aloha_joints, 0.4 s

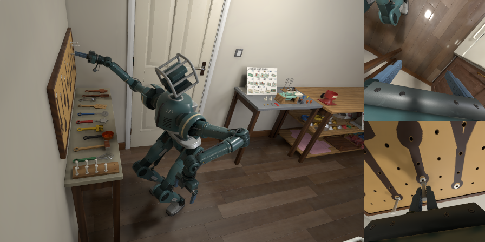R joints 143 108 -98 101 59 -31 15, 403 -662 409, 90 -35 25, 37 93 0, 11. L joints 19 114 -27 114 109 -76 12, 317 471 57, 0 0 -100, 0 100 0, 110. Torso joints 240. Base. Camera 907 923 961, -61 -58 -54, -75 64 15
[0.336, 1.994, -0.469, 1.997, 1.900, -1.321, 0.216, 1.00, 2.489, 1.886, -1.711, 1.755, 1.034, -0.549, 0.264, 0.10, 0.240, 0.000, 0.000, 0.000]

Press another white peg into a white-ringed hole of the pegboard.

[0.333, 1.993, -0.466, 1.996, 1.899, -1.322, 0.217, 1.00, 2.481, 1.865, -1.726, 1.727, 1.025, -0.527, 0.276, 0.00, 0.240, 0.000, 0.000, 0.000]
